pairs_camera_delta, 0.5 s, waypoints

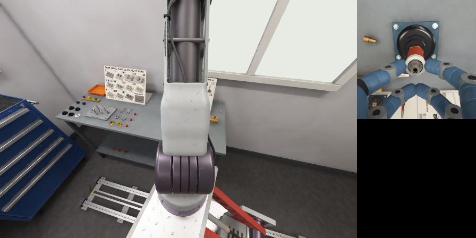R 18 -80 792, 0 69 73, -97 -17 16, 22, tips 19 -20 146, 18 18 146, -18 4 146, -18 -7 146. Base. Camera 1518, 0 -69 -72

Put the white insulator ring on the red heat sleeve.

position x=+0 y=+0 z=+0 rotation rx=+0.0 ry=+0.8 rz=+0.8 grip=+4 thumb thumb_x=+0 thumb_y=-2 thumb_z=+0 index index_x=+0 index_y=+3 index_z=+0 middle middle_x=+0 middle_y=+2 middle_z=+1 ring ring_x=+0 ring_y=-2 ring_z=+1 | base forward=+0 left=+0 turn_left=+0.0
